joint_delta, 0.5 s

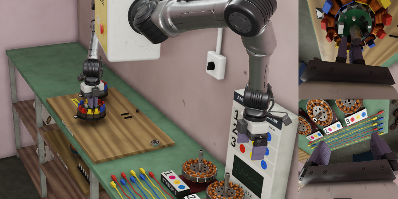R joints -43 121 -12 126 72 -30 56, 301 -447 1135, 0 0 -100, 0 -100 0, 94. L joints -8 74 -99 116 -23 -46 33, -66 387 922, 0 0 -100, 97 24 0, 10. Torso joints 618. Base. Camera -350 -1648 1893, 24 88 -42, 97 -24 4

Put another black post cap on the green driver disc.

L500500500500500500500515
